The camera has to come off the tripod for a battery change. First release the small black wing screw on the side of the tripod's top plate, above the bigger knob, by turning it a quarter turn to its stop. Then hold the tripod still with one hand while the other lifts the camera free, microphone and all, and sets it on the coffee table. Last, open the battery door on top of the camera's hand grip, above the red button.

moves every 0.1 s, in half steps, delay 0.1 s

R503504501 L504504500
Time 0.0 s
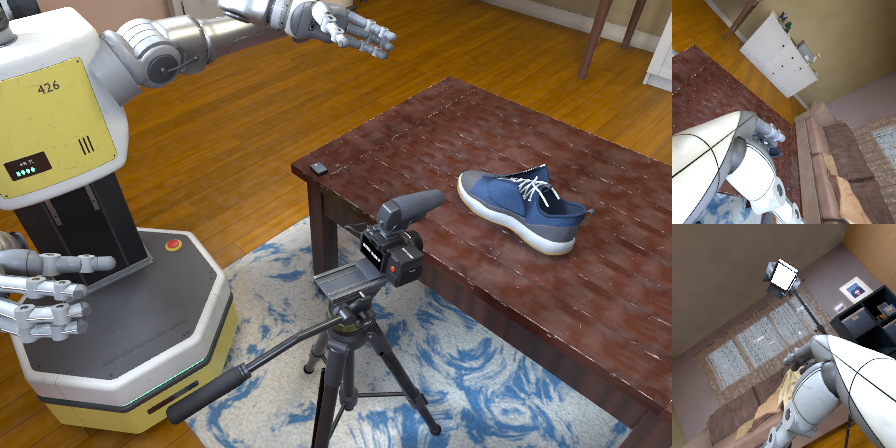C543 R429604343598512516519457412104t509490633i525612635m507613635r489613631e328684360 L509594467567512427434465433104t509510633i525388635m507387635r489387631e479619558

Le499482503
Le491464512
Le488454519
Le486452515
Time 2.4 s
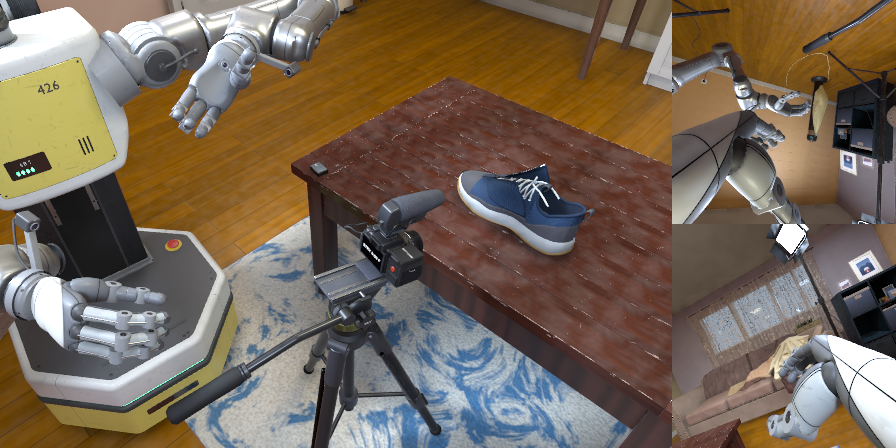C543 R439631352592534521533465412055t513515634i525587635m506586635r489587631e325688364 L458586410527458414573450547104t509510633i525388635m506387635r489387631e486607547

R521554516501496513500 L535454465471510609500
R522554517502496515500 L553462464471506609500e533530437
R523556516500496516500 L573474467472502611500e528530437
R523556516499498514500 L589488466472496611500e526536429
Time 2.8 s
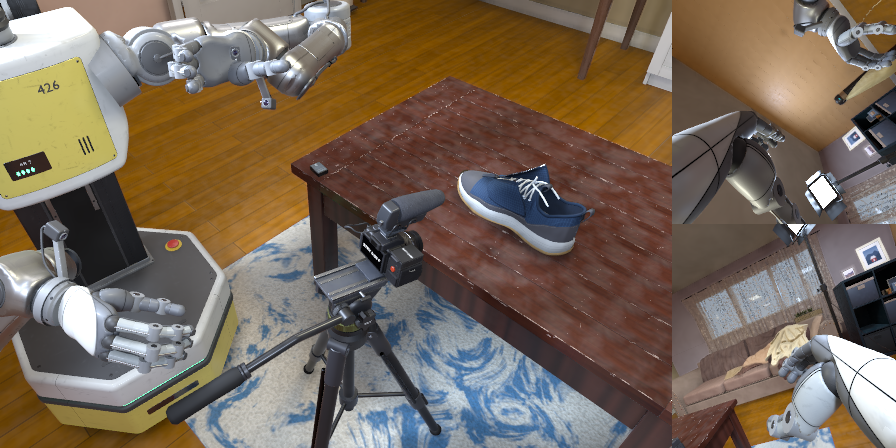C543 R443642356587543523538469413055t513515634i525587635m506586635r489587631e325689366 L467577403552473419585526546104t509510633i525388635m506387635r489387631e493618535

R521554516501498513500 L603508463472488611500e526550418
R521554516502496515500 L610530462475482607500e522560411
R523554516502496515500 L608556463479474603500e515576399
R523552516501498513500 L602576464483470598500e505584386
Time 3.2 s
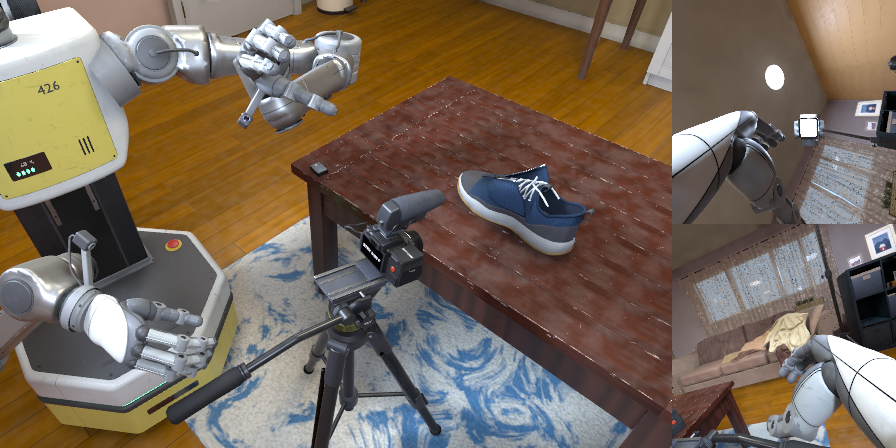C543 R447653359582551526543474414055t513515634i525587635m506586635r489587631e326690367 L488581396567507426535585540104t509510633i525388635m506387635r489387631e498629520

R523550516502498511500 L585594467490466589500e498578385
R525548515502498511500 L569606471495462579500e492566387
R527542514501498509500 L552614479500456572500e486558385
R528540512500498507500 L542622485503456565500
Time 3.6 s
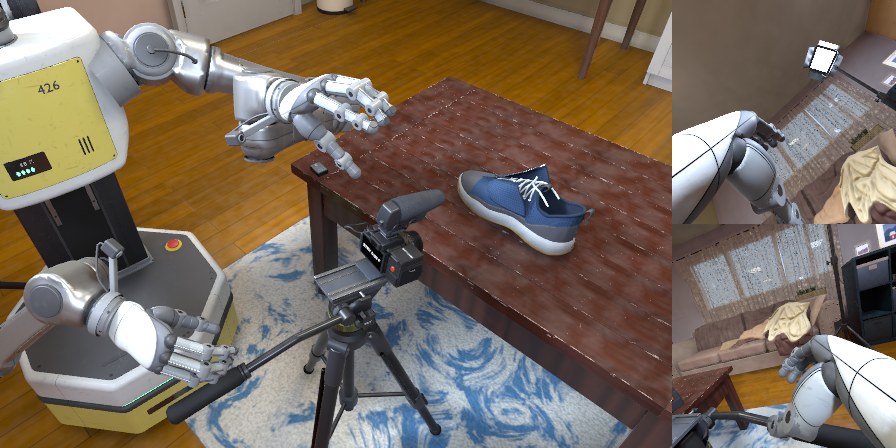C543 R451663363578557527546478414055t513515634i525587635m506586635r489587631e328691369 L505601391568545442470589534104t509510633i525388635m506387635r489387631e497645500

R529534511 L529624490507462552500
R529530511501500502500 L518622492508470537500e469554444
R528526512501500502500 L509616492507478524500e471548470
R525522511 L507610492505486516500e472544491
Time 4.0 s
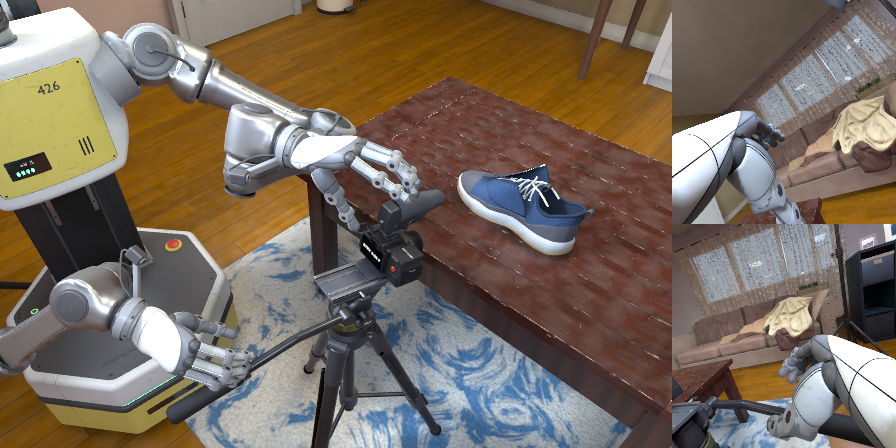C543 R457670365576559528547479414055t513515634i525587635m506586635r489587631e332692372 L510627390561569460435572525104t509510633i525388635m506387635r489387631e492658486

R523518507 L505604493504492511500e474542503
R519516505 L503598494505496509500
R515514505 L503588494
R511512503 L503574494503498505500
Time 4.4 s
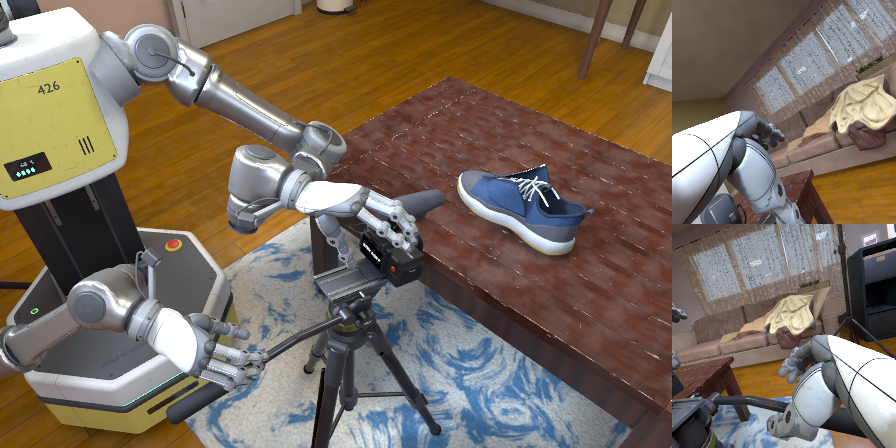C543 R461673367576559528548479414055t513515634i525587635m506586635r489587631e335693374 L510647389557574465429566523104t509510633i525388635m506387635r489387631e486667487

R508508502e494496490 L502554496
R507506500e490492483 L502534499
Re490494487 L502518499
hold
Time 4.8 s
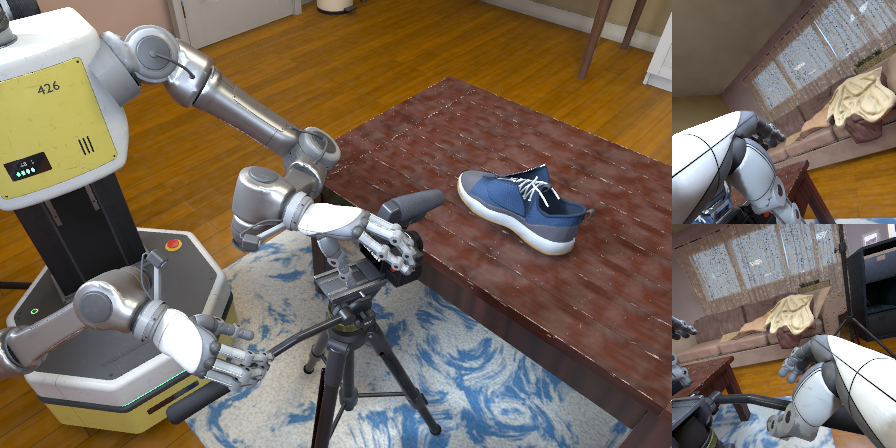C543 R462674367576559528547479414055t513515634i525587635m506586635r489587631e335692373 L510657388556575466427565523104t509510633i525388635m506387635r489387631e482672489

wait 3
L504504500
R504506500 L506506499
hold
hold
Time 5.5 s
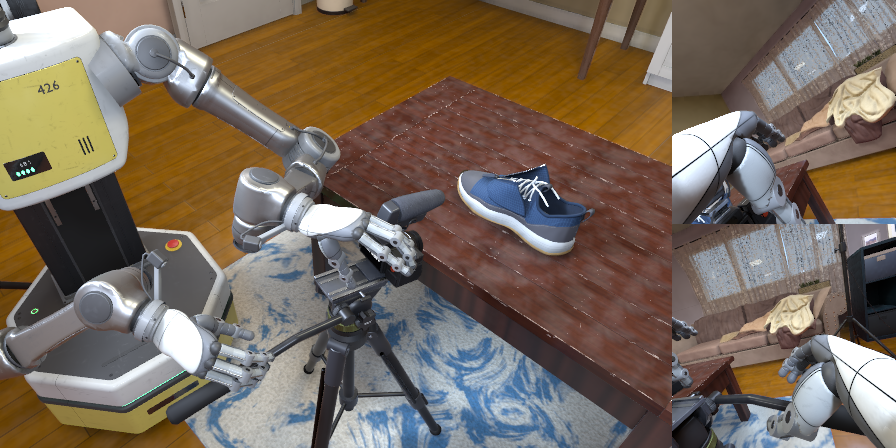C543 R463674367576559528547479414055t513515634i525587635m506586635r489587631e335692373 L511657388556575466427565523104t509510633i525388635m506387635r489387631e482672490

R502504499
hold
R504506500t500502500i500498500m500497500r500498500
R508510502t501506500i500494500m500494500r500494500 L504508500501496502500
R515514505t501509500i500491500m500491500r500491500 L507512500501494502500
R521518504t502511500i500490500m500490500r500489500e500494488 L511514498502492503500
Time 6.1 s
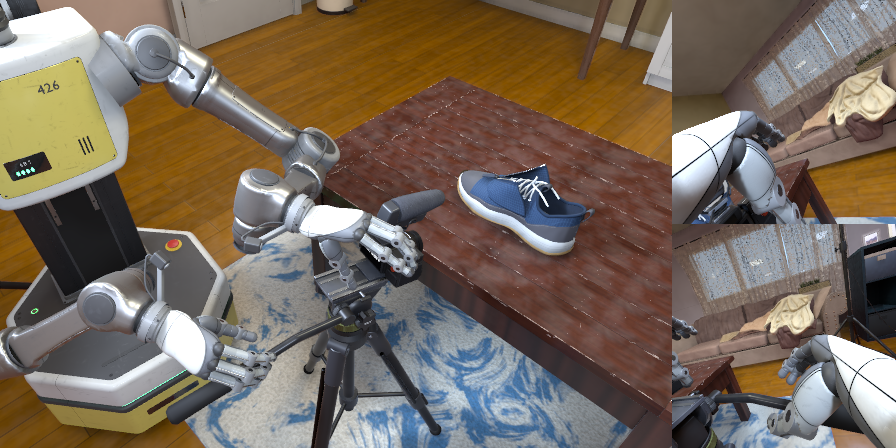C543 R464675367576559528547479414047t513519634i525583635m506582635r489583631e336692374 L511658388556576467427564522104t509510633i525388635m506387635r489387631e482672489

R524520505t502510500i500489500m500490500r500489500e501488478 L513514499502490503500
R525522506t501509500i500489500m500489500r500489500e503492489 L513514499502490503500e501498481
R525520506t501509500i500489500m500489500r500490500e507498500 L513516499502490503500
R522518506t501509500i500495500m500495500r500495500e504498500 L514516501502490503500
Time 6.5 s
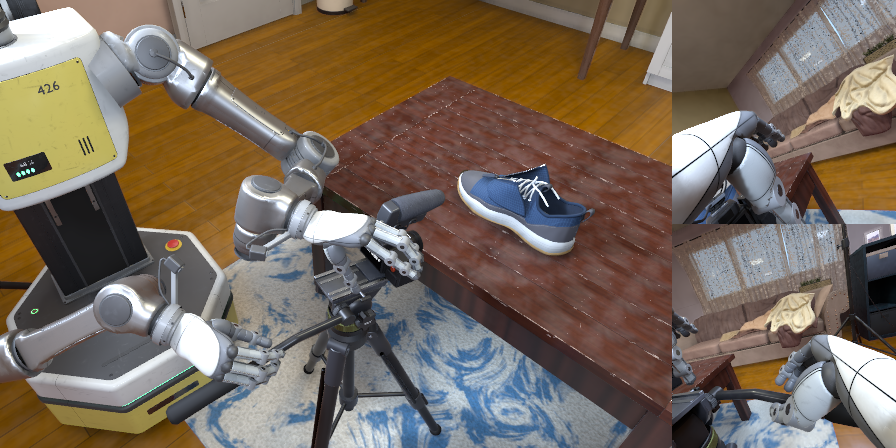C543 R468679369576559528547480414021t515531634i525569635m506568636r489569632e338690372 L513660388557577472424562518104t509510633i525388635m506387635r489387631e482673487

R515516503t500502500i500495500m500496500r500496500e500496493 L513518499502490503500
R510510501t500507498i499496499m500498499r500495500 L513516499501490502500
Rt502525489i498485494m500492496r500495500 L511518498501490502500
Rt505540478i497476488m499488493 L506518499
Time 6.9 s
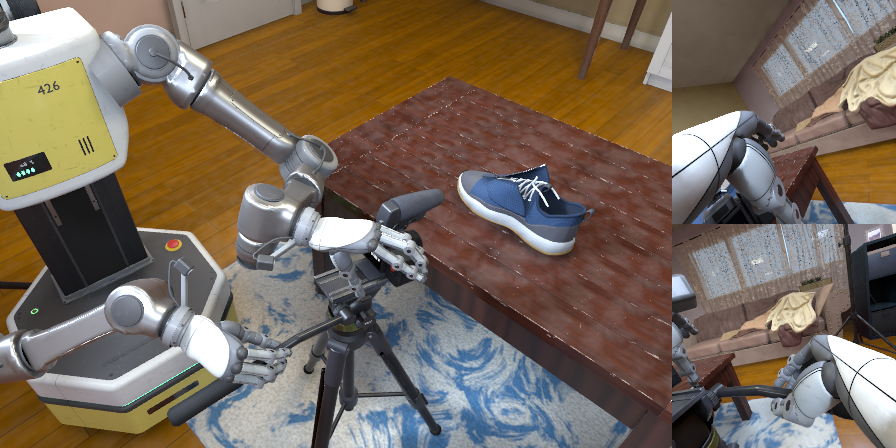C543 R471681369576559528547479414010t516537634i524564636m506562635r489562632e340689371 L515663388557579477422561513104t509510633i525388635m506387635r489387631e481674484

Rt506542475i496473486m499489494 L503520498501498502500
Rt505539479i499472487m500490496r500498500 L502520499
Rt505536476i500474486m500493497r500498500 L499522498
Rt504531479i497476487m500495498 L501526497
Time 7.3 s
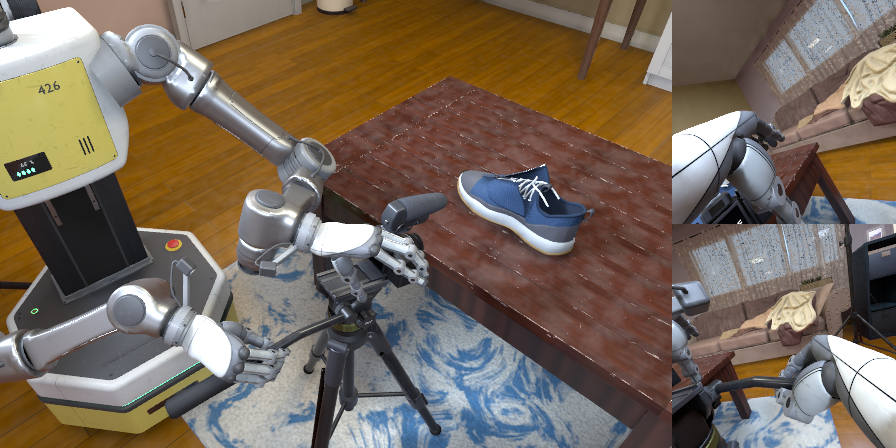C543 R471682370575560527548480414000t519551629i523559634m506552630r489559632e340689372 L516665388557579478421560512104t509508634i525388635m506387635r489387631e480675483

Rt503528484i497477489m500495499r500497500 L504526500t500502499
Rt502521489i497480492m500499501r500497500 L504520502
Rt501514494i497484494m500501502r500497500 L505516504t500499500
Rt500508497i500488496m500503502 L510510506t500499501
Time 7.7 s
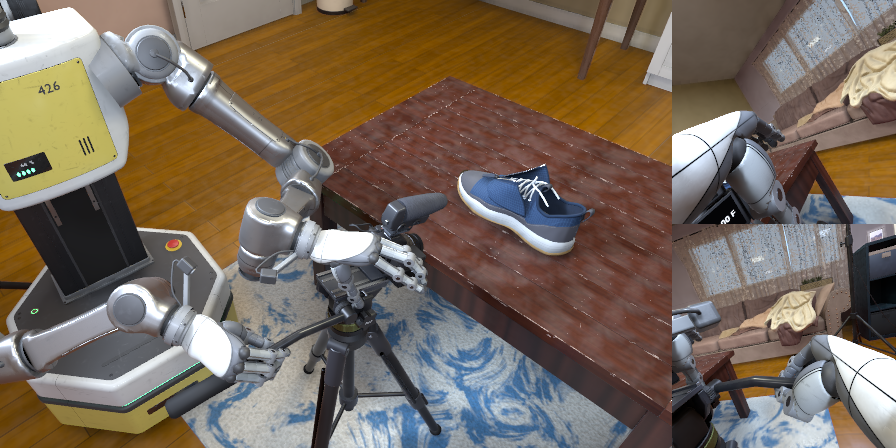C543 R471681369575561527548479415000t519551629i522559635m506550630r489556632e340689371 L516669388557579478421560512104t509511632i525388635m506387635r489387631e478676484

Rt499501500i502492497m501505503 L513508506
R500500500t499497501i500495498m501506503 L514506508t500498501
Rt499495502i499496499m500506503 L514506508t501495502
Rt499494502i499497499 L514506508t501493502e510490508
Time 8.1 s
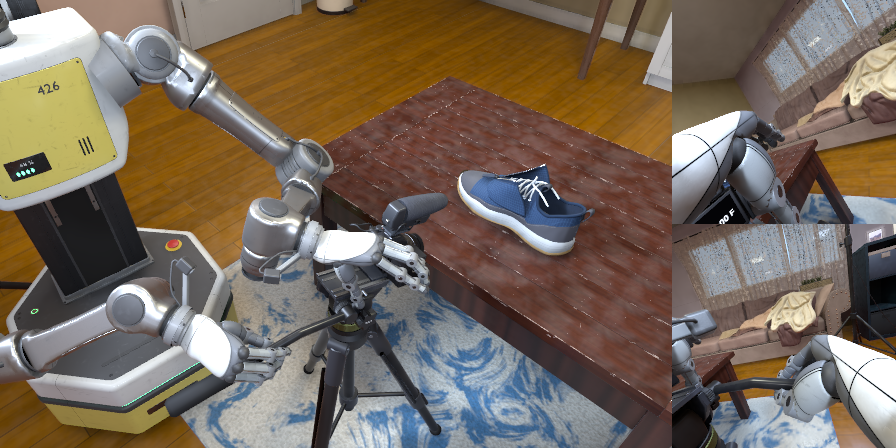C543 R471681369575560527548479415000t518548631i524560635m506553633r489555632e340689371 L517670389557580478420560511104t508515631i525388635m506387635r489387631e478676485

Rt500495502i500498499m500503501 L513506506t501492503
Rt499496501 Lt501491503
Rt499496502i501503501m500505501r500508500 Lt501490504
Ri501504501m500505501 Lt501489504
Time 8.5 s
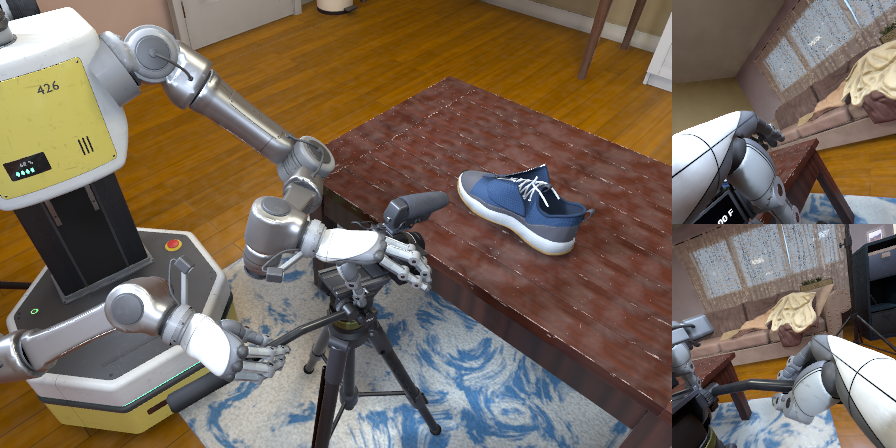C543 R471680369575560527548479415001t517541633i524560635m506558635r489555632e340689371 L518670389556580479420559511104t508515631i525388635m506387635r489387631e479676486

Lt502488504
Ri500501500 Lt502487504
hold
R503504501500500500500i500499500 L503504501500500500500t502486504
hold
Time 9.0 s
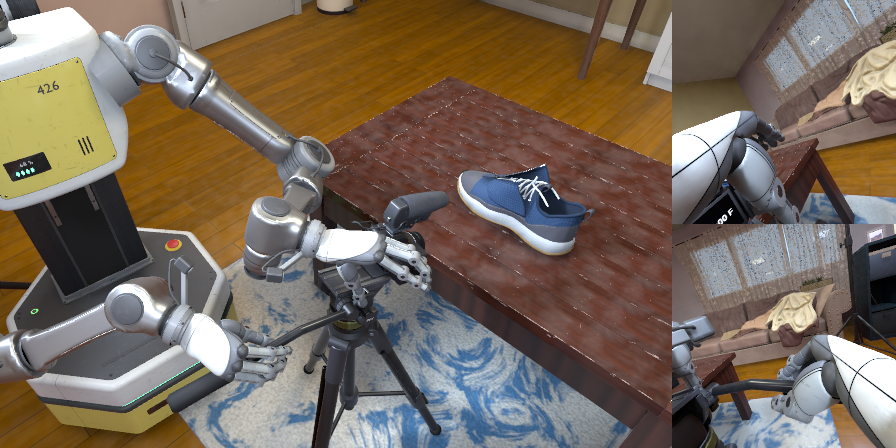C543 R471680369575560528548479415008t517539634i525563636m506562636r489563632e340689371 L518670390556580479420559511104t508514632i525388635m506387635r489387631e479676486

Lt502487504
L507502500
Ri499499499
Rt500497500i499501499m500502500r500503500
Rt499494500i499505499m500506500r500506500 L504502500
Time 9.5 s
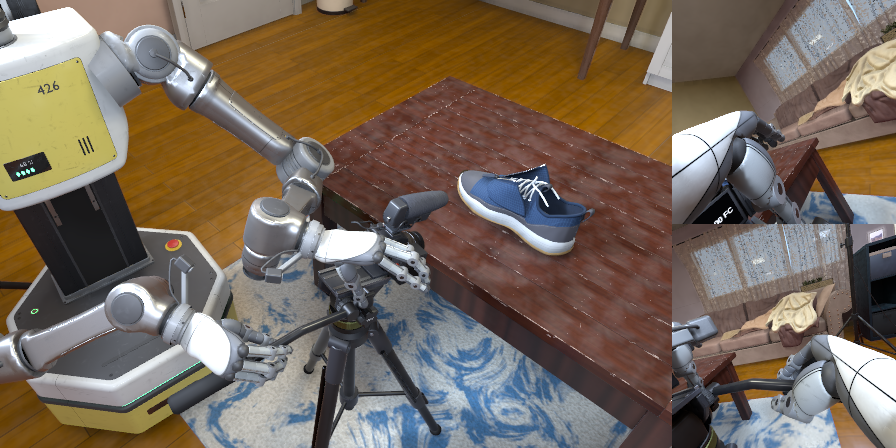C543 R471680370575560528548479415008t517539635i525563636m506562636r489563632e340689371 L517670389556580479420559510104t509510633i525388635m506387635r489387631e479676485

R502504499500500500500t499493500i500507499m500506500r500506500 L503500498
R502502499i500505500r500504500 L501498497501502497500
R502498499499500503500t500498500m500502500 L501498497502504496500
R502494499499500505500 L498496497t501491502
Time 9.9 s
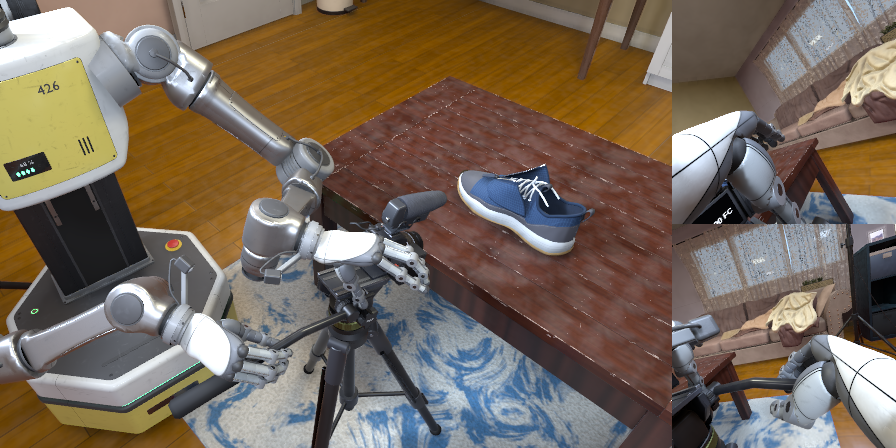C543 R471680369575560528548479415021t516532635i525570635m506569635r489569632e340688371 L517670389557580479420559511104t509508634i525388635m506387635r489387631e479676485

R502490499497498506500i500498500 L497490495t501492502
R502488499495498507500 L498482497t501494501
R502486499494498506500 L502478499502502499500t501495501
R503490501496498505500i501497500 L505476504t500497501
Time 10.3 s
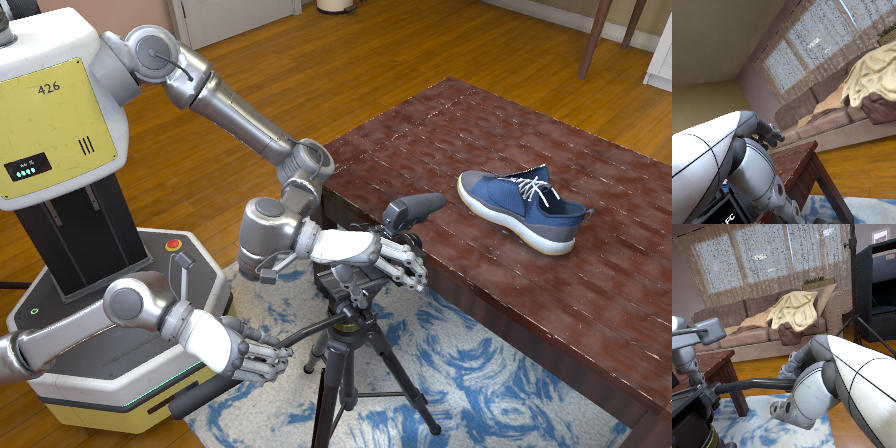C543 R471678369572564527550479416022t515532634i525571636m506569635r489570632e342686368 L515668388557579478421560512102t509506634i525388635m506387635r489387631e479676484

L506480503
R502502499499500503500i500497500 L506484503t500503499
R502504499i500497499 L505490501t499505499
Lt499506498
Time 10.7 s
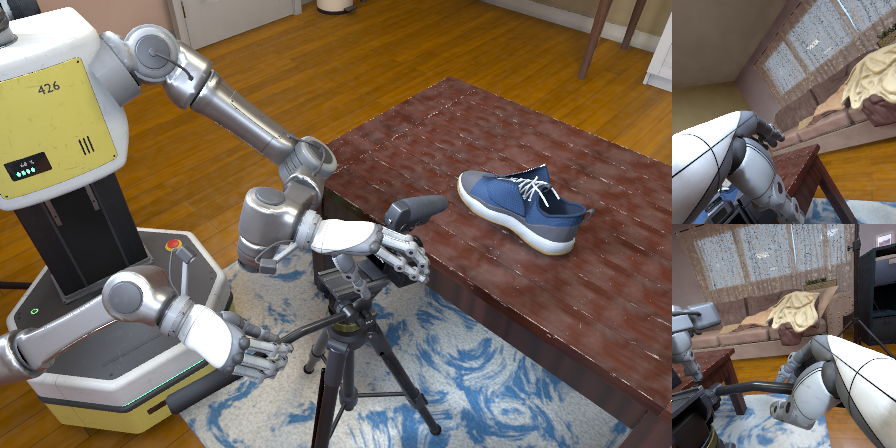C543 R471676369570566526551479416022t515532634i526569636m506569635r489570632e343684366 L516663389558579479422561513099t510503635i525388635m506387635r489387631e480674483

Ri499498499 Lt499505499
hold
hold
R503500498
R504496495i500499500
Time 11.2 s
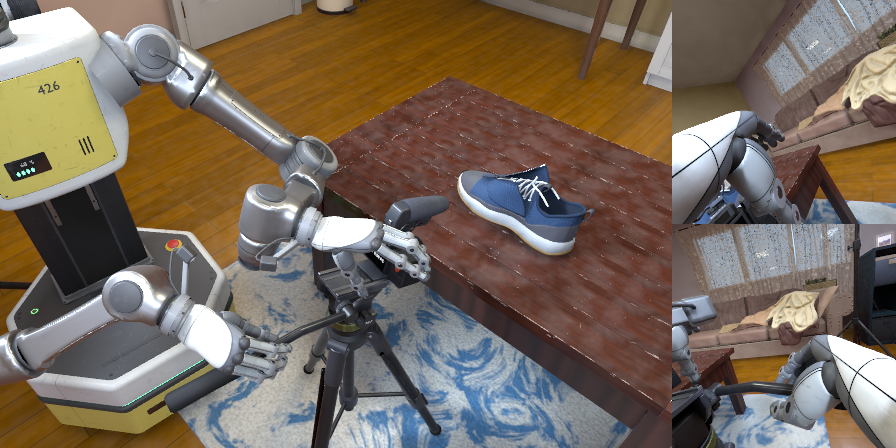C543 R471676369570566526551479416021t515532634i525568635m506569635r489570632e343684366 L516662389557579479422561513104t509510633i525388635m506387635r489387631e481674483

R504492495i500501500
R502490499
hold
R502500499
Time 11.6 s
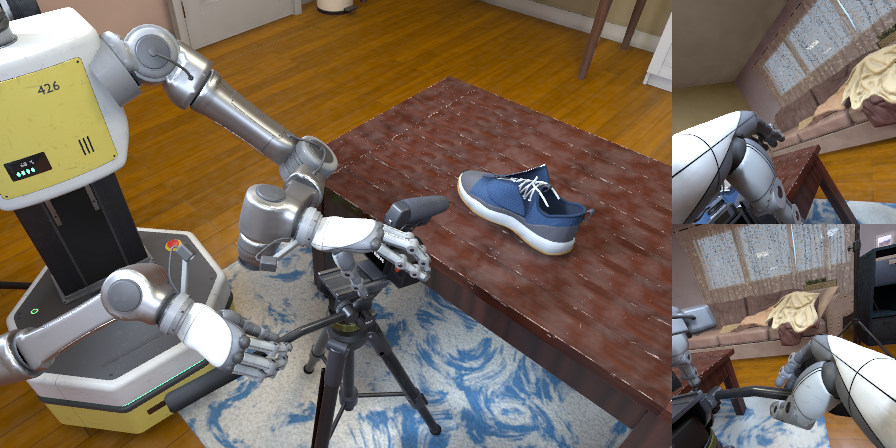C543 R471674368570566526551479416021t515532634i525568635m506569635r489570632e344683365 L516662389557579479422561513104t509510633i525388635m506387635r489387631e481674483

R502502499
hold
Rt500503500i500499500m500498500r500498500
Rt501506500i500496500m500495500r500494500
Rm500495500
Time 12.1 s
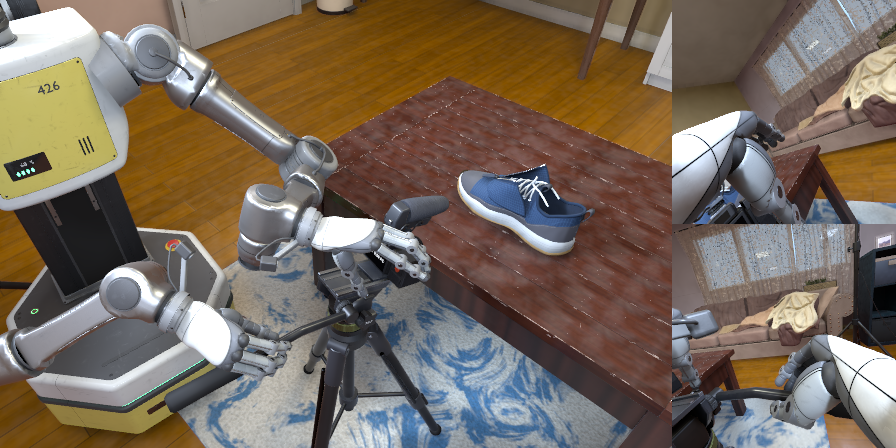C543 R471674368570566526551479416019t516533635i525568635m506568636r489568632e344683365 L516662389557579479422561513104t509510633i525388635m506387635r489387631e481674483

Ri500496500m500495500r500495500
Rt500500499i500496501m500496500
Rt502523491i499489496m500494497r500496500
Rt506543477i497478489m500488493
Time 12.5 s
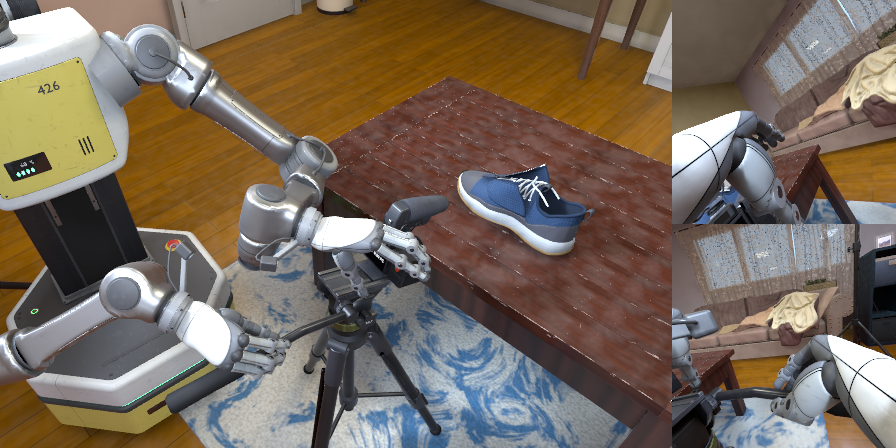C543 R471674368570566526551479416011t516536634i525563636m506563636r489562632e344683365 L516662389557579479422561513104t509510633i525388635m506387635r489387631e481674483

Rt508550469i496474485m499486491
Rt507547471m499485492
Rt507546472i495473486m499483492
Rt506544474m500484492
Rt505541476i496475487
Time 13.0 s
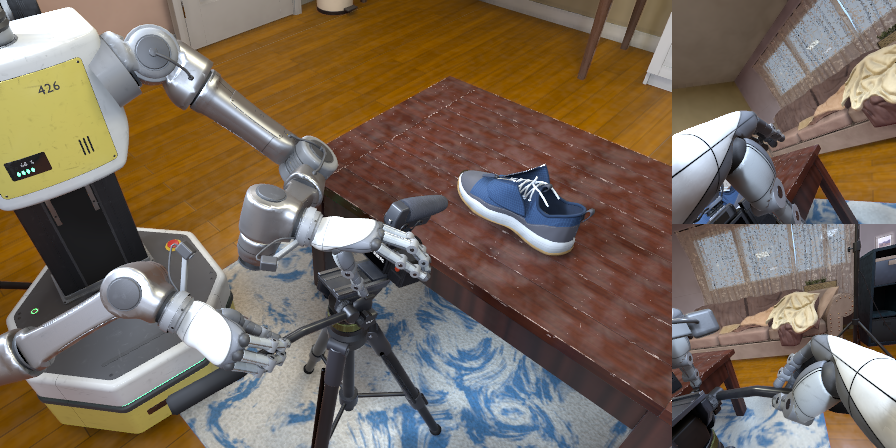C543 R471674369570566526551479416007t517541633i525564635m507564636r489560632e344683365 L516662389557579479422561513104t509510633i525388635m506387635r489387631e481674483

R501506497502500499500t504536481i496478490m499486493
R496512498504502495500t503532485i497481492m499487494
R494520497505502493500t503530486i499482492m499488494
R492528498507504492500t503530486i501481492 L504506500
R492532498508504490500t502529487e467528524 L506508499
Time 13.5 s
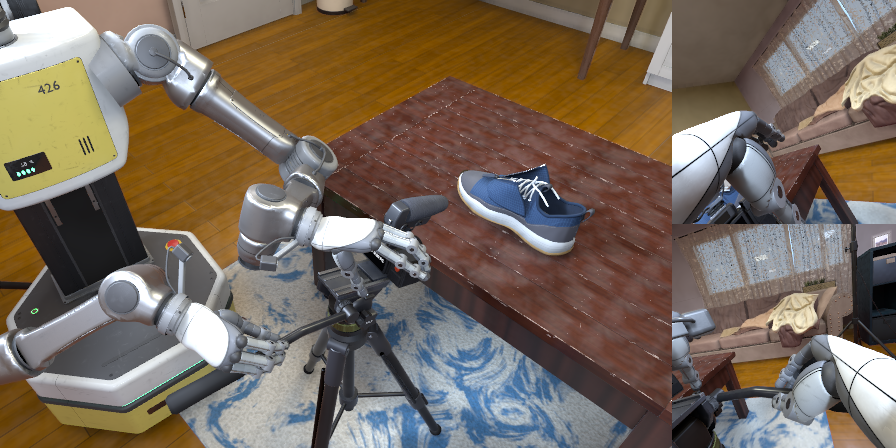C543 R470674369573563527550479416008t517540633i523564635m507564636r489560632e342685367 L516662389558579479422561513104t509510633i525388635m506387635r489387631e481674483

R490532499508504490500t502530486i498480492e466526522 L506508499
R492530498507502492500t503533484i496479491m500487494 L504508500
R495522499504502495500t503532485 L504508500
R499516498t503532485
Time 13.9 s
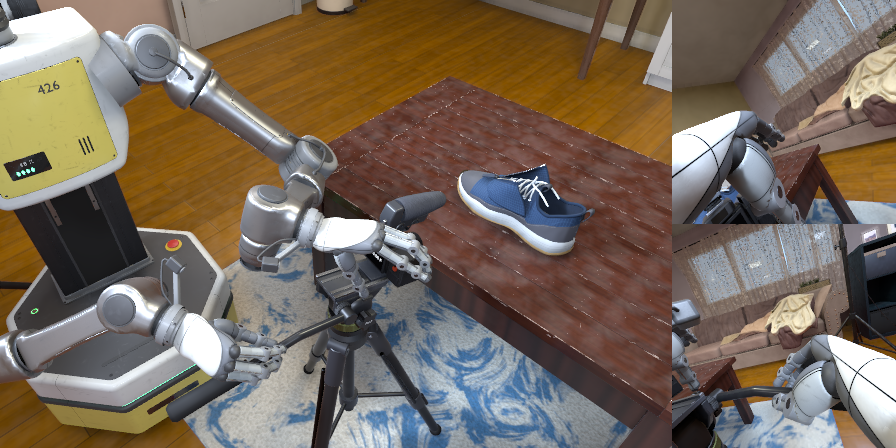C543 R469678369578556528546479414007t517541633i526564635m506564635r489560632e338690372 L517663389557579479422561513104t509510633i525388635m506387635r489387631e481674483

Rt503532485
Rt502531485
Rt502530486i497480492m499488494
Rt502529487
Rt502529487i497481492
Rt502528487 L504508500
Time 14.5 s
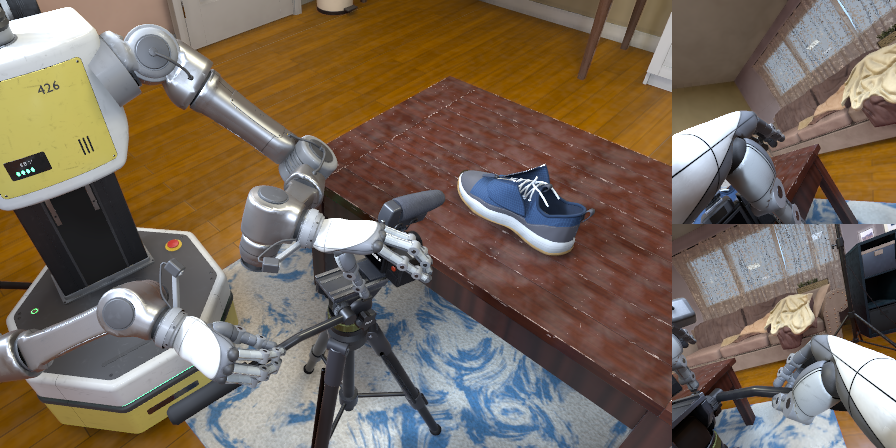C543 R468679369579555528545480413007t517541633i526564635m506564636r489560632e337691373 L517663389557579479422561513104t509510633i525388635m506387635r489387631e481674483

Rt502527488 L505510501e504496500
Rt502527488i496482493 L503512501
Rt502528488 L502514499
Rt502528488i496481492 L501518497
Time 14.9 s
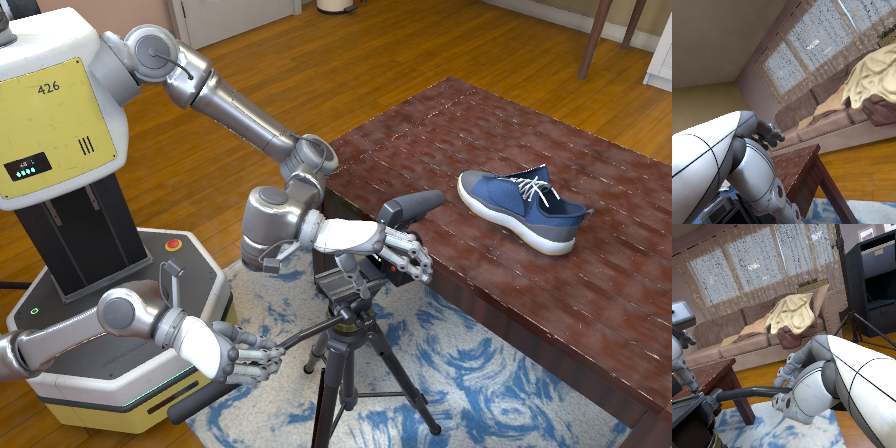C543 R468679369579555528545480413007t517541633i525564635m506564636r489560632e337691373 L517664389557579478421561513104t509509633i525388635m506387635r489387631e481673484

Rt502528488 L500520496t500502499
Rt501527488 L500522496t500503499
Rt501527488i498481492 L500522496
Rt501527488 L502524496t499505499
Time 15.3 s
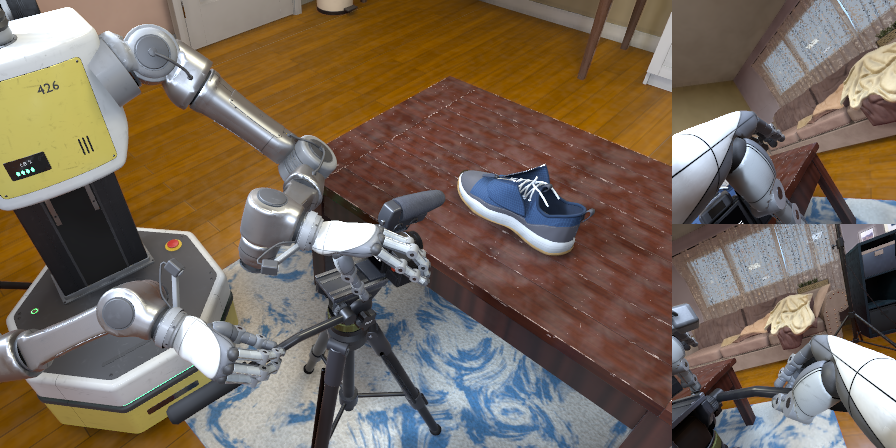C543 R468679369579555528545480413008t517540634i524564635m506564636r489560632e337691373 L516665389557579479421560513102t509506634i525388635m506387635r489387631e480674484

Rt501527488 Lt499507498
Rt501527488 L505524497t499509497
Rt501527488 Lt499511496
Rt501527488 Lt498512496
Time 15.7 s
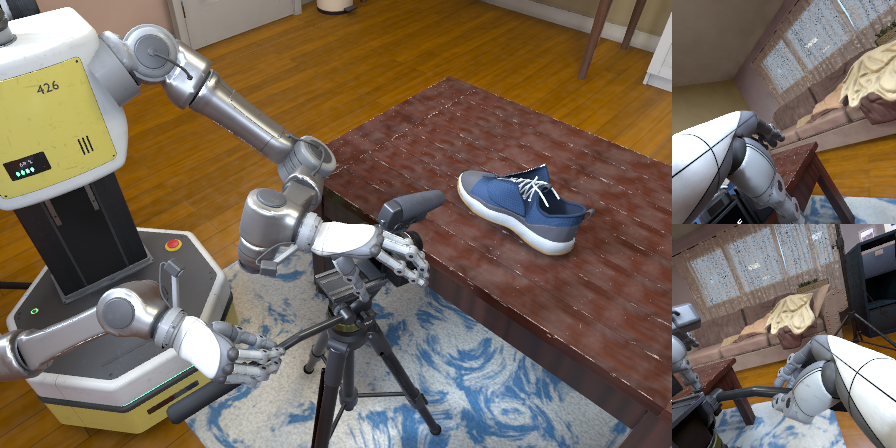C543 R468679369579555528545480413007t517540634i525564635m506564636r489560632e337691373 L516666388556580479421559513101t510504635i525388635m506387635r489387631e480674483

Rt501527488
Rt501527488 Lt499507497
Rt501527488 Lt499506498
Rt501526488
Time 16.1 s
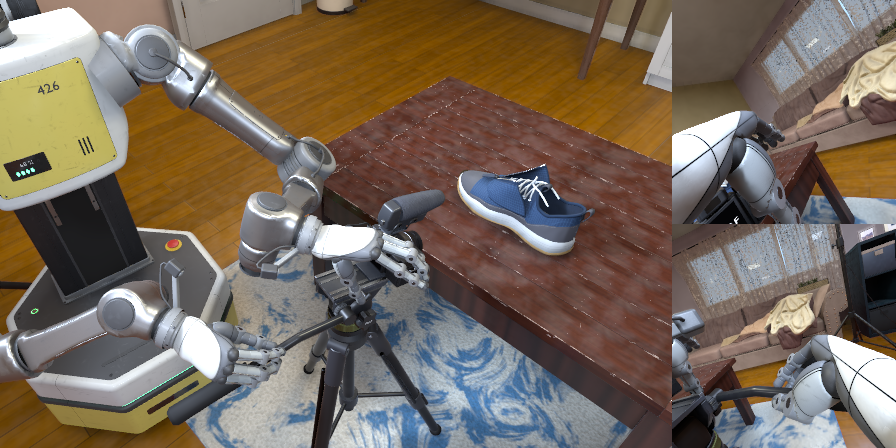C543 R468679369579555528545480413007t517540634i525564635m506564636r489560632e337691373 L516667388557580479421560513104t509512632i525388635m506387635r489387631e480675483

Rt501526488 L505514501t499504499
Rt501526488 L505518501t500503499
Rt501527488 L508520502t500502499
Rt501529487i497480492m500487493 L512520505
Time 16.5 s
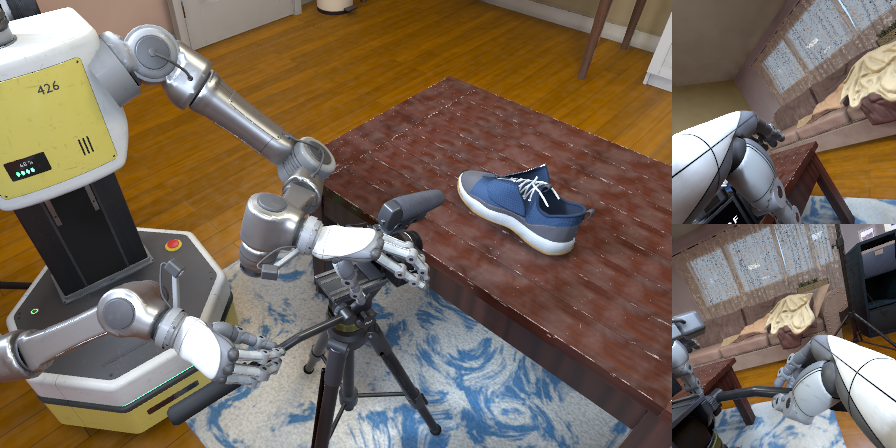C543 R468679369579555528545480413007t517540633i525564635m506564636r489560632e337691373 L516667388557579478421560513104t508513632i525388635m506387635r489387631e480675484

Rt501529487 L513520506t500501499
Rt501529487 L514518508t500499500
Rt501528487i495481492 L514514508t500497501
R499508498t500526488i495482492m499488493 L514512508t501495502
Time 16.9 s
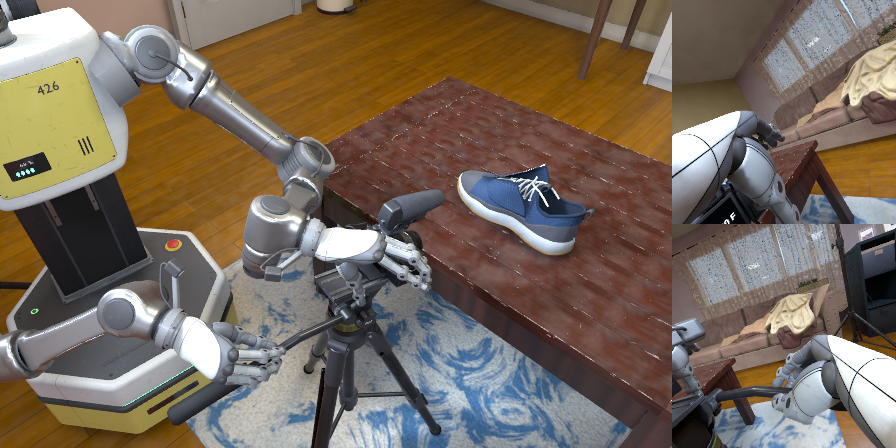C543 R468679368579555528545480413007t517541634i527563635m507564636r489560632e337691373 L517669389556580478421560512104t508516630i525388635m506387635r489387631e479675485

R499508498t500525489i496483493 L515512510
Rt500526489i496482492 L515512510t501493503
Rt501527488i496481492m500487493 Lt501492503
Rt501528487
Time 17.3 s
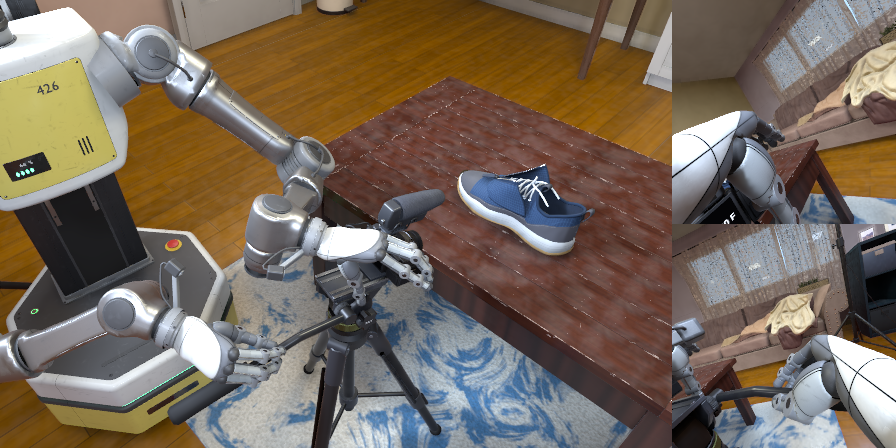C543 R469679369579555529545480413007t517541634i525564635m506564635r489560632e337691373 L518669389556580478420559511104t508518630i525388635m506387635r489387631e479676485

Rt501529487i497480491 L513512506t501492503
Rt501529487 Lt501494502
R503504501500500500500t501529487
Rt501529487 Lt501491503
Rt501529487
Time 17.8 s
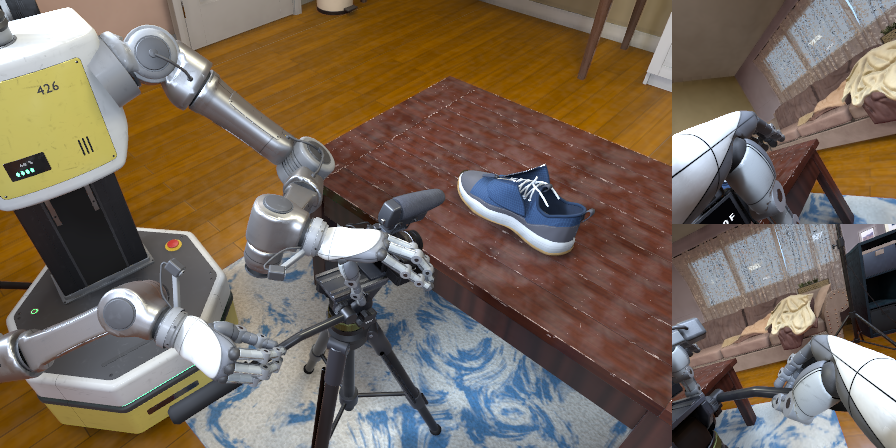C543 R469679369579554529545480413007t517540634i524564635m507564635r489560632e337691373 L518669389556580478420559511104t508518630i525388635m506387635r489387631e479676485

Rt501529487 L510512506t502488504
Rt501529487 Lt502487504
R503504501500500500500t500529487 Lt502485505
Rt500529487 Lt502483505
Rt500529487 Lt503481505
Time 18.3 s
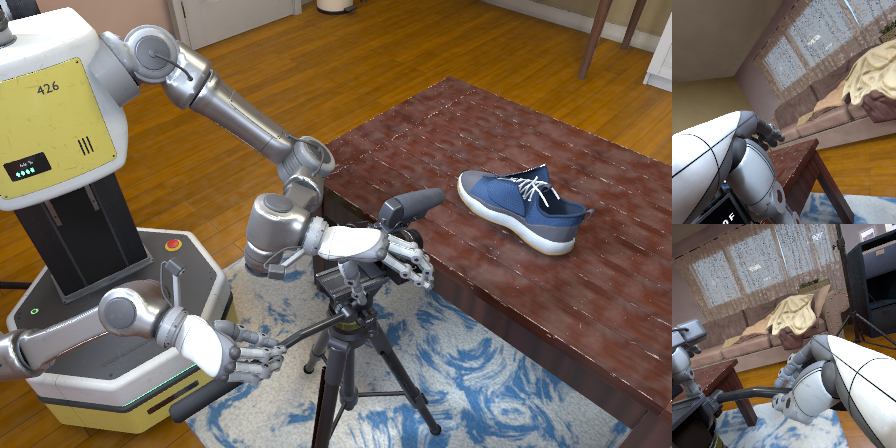C543 R469679369579554529546479413007t517540634i524564635m507564635r489560632e338691374 L518669389556580479420559511104t508517631i525388635m506387635r489387631e479675485

R501506497t500529487 Lt503480505
Rt500529487m499486493 Lt503479505
R498508497t500517494i499489496m500492496 L511510503t502484504i500503501m500503500r500503500
R495510496499502503500t500502500i500499500m500499500 L507508500500502496500t502484503i500507501m500507500r500507500
R494512494500502504500t500499500i499500500m500501500r500501500 L501506497500500496500t503482503i500509500m500509500r500509500
R495510496i499500500 L495502496501500497500t503480502i500510499m500510500r500510500
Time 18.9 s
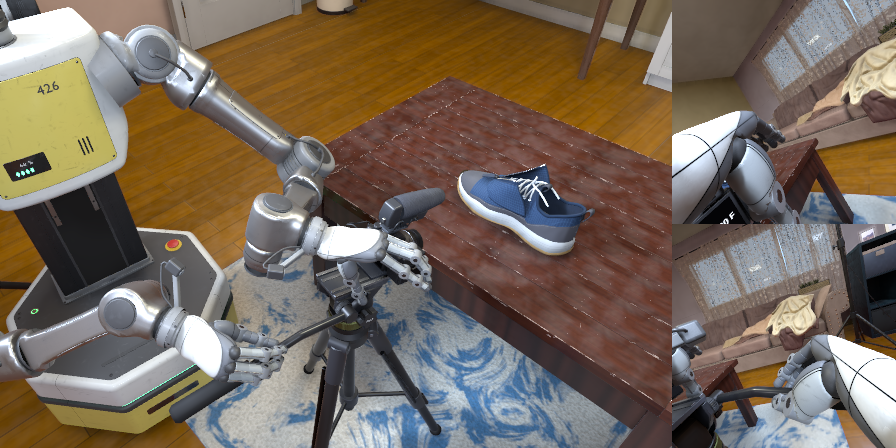C543 R469679369579554529545479413009t517540634i525565635m507565636r489560632e338692374 L518669389555581478420558512104t508514631i525392636m506391635r489390631e479676485

R499506498t500499499i499499499m500500499r500502500 L494492494499504498500t501495502i500509499m500510500r500510500
R500502500i500499499m500501499r500502500 L495474496498510497500i500505500m500511500r500511500
R499494503t499496500i500502499m500504499r500505500 L491460501495518496500i500505500m500505500r500505500
R498482504t498490501i500508500m500508500r500511500 L482450506491526496500t500499500i500501500m500499500r500504500e519480533
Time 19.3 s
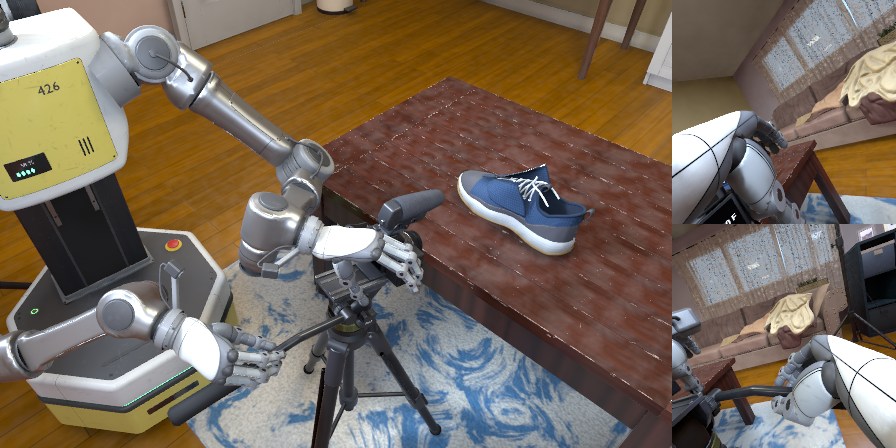C543 R468679368579555528545480413013t517538633i524567635m506566636r489562632e337691373 L516666388555580476420559512085t509505634i525404635m506404635r489404631e479676484

R493468504t498488500i500512500m500512499r500512500 L468446516482530497500t500484502i500509500m500502500e514486552
R490450506t498488500i500512500m500512499r500513500 L451446531471530498500t500500499i500502500m500501500r500501500e501500569
R479446519501500502500t498489500i500511500m500510500r500513500 L439456547462522502500t500501499i500501500m500503500e480520572
R462464543507498505500t498491501i500508501m500506501r500510500 L441466558455506506500t500501499e459540556
